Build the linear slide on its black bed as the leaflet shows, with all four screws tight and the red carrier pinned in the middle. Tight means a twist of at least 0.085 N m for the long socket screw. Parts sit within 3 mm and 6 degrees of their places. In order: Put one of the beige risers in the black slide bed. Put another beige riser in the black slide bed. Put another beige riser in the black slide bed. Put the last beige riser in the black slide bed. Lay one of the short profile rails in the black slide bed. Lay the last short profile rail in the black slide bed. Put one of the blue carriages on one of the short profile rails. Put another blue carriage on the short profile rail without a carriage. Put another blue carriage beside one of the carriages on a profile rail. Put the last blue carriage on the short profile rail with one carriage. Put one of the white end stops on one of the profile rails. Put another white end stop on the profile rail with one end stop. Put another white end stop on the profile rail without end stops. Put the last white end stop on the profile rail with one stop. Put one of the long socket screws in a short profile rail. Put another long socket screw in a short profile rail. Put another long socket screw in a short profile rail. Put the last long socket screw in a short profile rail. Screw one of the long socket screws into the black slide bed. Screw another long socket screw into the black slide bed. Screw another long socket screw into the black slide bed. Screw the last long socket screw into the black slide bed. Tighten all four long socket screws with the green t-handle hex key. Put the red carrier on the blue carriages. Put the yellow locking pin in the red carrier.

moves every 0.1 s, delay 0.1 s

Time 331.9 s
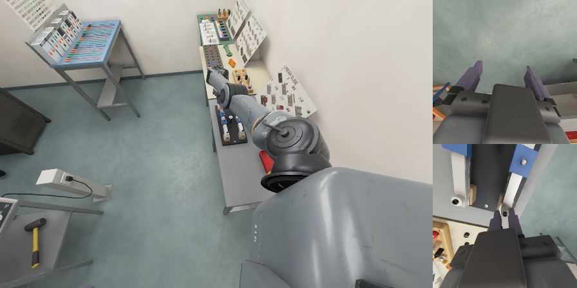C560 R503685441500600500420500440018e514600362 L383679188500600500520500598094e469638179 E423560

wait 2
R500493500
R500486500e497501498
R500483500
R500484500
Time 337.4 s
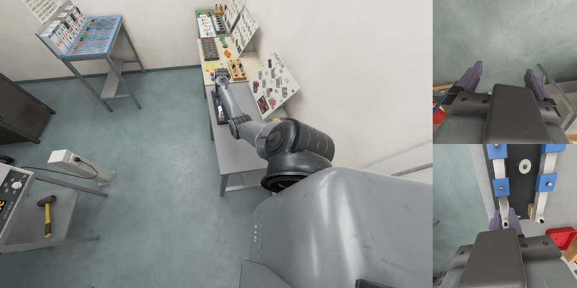C560 R508680428500600500597500524018e528627339 L383677185500600500522500598094e469637173 E423560

B497508499
hold
hold
hold
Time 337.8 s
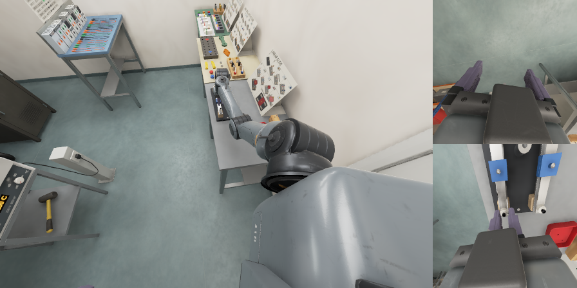C561 R510683435500600500597500524018e530630347 L385680192500600500522500598094e472640181 E423560

hold
hold
hold
hold
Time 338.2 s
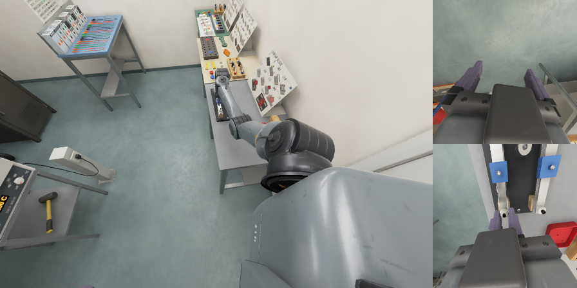C560 R509683431500600500597500523018e528629343 L381680188500600500523500597094e468640177 E423560

R500501500 L500498500
Re499494500 L500494500e500494500
Re499488500 L500489500e500488500
Re498485499 L500486500e500485499
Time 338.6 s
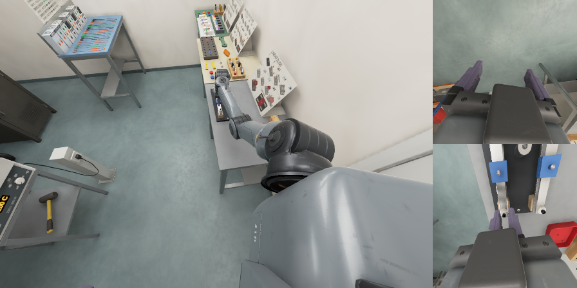C561 R511684435500600500597500524018e530630347 L386679191500600500522500598094e472640181 E423560

Re498483500 L500485500e500484499
Re498481500 L500483500e500482500
Re498480501 L500482500e500481500
Re498480501 L500482500e500482500
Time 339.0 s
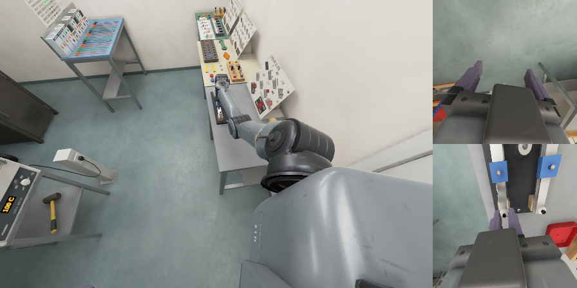C560 R508691432500600500597500524018e526629344 L382678188500600500522500598094e469640178 E423560

Re498482501 L500484500e500484500
Re499485501 L500487500e500487500
R500499500e499489501 L500490500e500490500
Re499493501 L500494500e500494500
